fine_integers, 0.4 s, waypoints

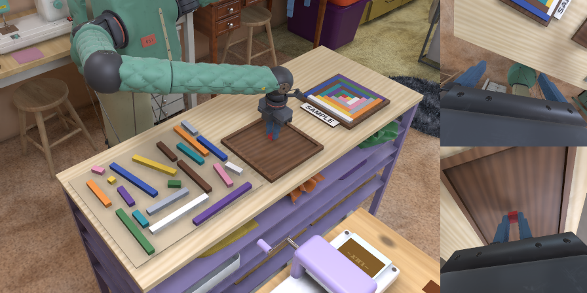R 825 -119 57, -1 0 -100, 98 -19 -1, 19. L 629 304 291, 0 0 -100, 0 -100 0, 110. Camera 1384 -1063 983, -47 57 -67, 77 64 0
82526,-11890,5713,-24193,-19991,116,1891,62939,30358,29083,31398,16,10,11000

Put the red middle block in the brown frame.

82714,-11842,3498,-24206,-19988,66,1474,62933,30343,29099,31391,15,6,11000
